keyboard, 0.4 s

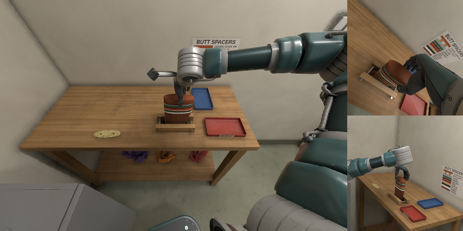R 26 365 421, 3 100 -1, -10 1 99, 57, tips 15 11 124, 20 83 126, 4 83 126, -13 82 122, -28 85 109. Base. Head -18 48. Camera 1368, 0 75 66, 100 -1 0

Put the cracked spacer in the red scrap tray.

> r37 x1
